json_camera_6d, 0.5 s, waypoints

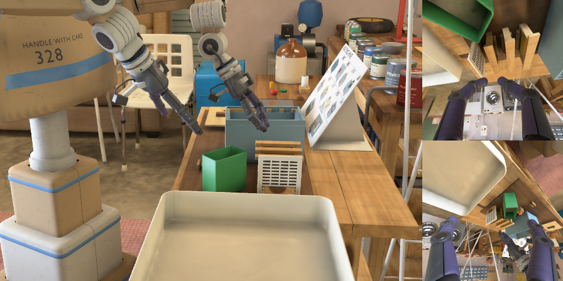R -68 -46 1093, 46 68 57, -53 -30 79, 126, tips 0 -74 146, 0 74 147. L 133 -41 1310, 55 83 15, 28 -35 89, 17, tips 0 17 146, 0 -17 147. Base. Camera 608, 0 -94 -35
{"right": {"position": [-0.068, -0.046, 1.093], "rotation": [-0.711, 0.666, -0.225, -0.531, -0.299, 0.793], "gripper": 0.126, "thumb": [0.000, -0.074, 0.146], "index": [0.000, 0.074, 0.147]}, "left": {"position": [0.133, -0.041, 1.310], "rotation": [-0.789, 0.446, 0.422, 0.283, -0.346, 0.895], "gripper": 0.017, "thumb": [0.000, 0.017, 0.146], "index": [0.000, -0.017, 0.147]}, "base": [0.000, 0.000, 0.000]}

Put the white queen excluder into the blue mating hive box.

{"right": {"position": [-0.069, -0.045, 1.093], "rotation": [-0.711, 0.666, -0.226, -0.531, -0.299, 0.793], "gripper": 0.126, "thumb": [0.000, -0.074, 0.146], "index": [0.000, 0.074, 0.147]}, "left": {"position": [0.134, 0.002, 1.264], "rotation": [-0.810, 0.518, 0.276, 0.088, -0.357, 0.930], "gripper": 0.017, "thumb": [0.000, 0.017, 0.146], "index": [0.000, -0.017, 0.147]}, "base": [0.000, 0.000, 0.000]}
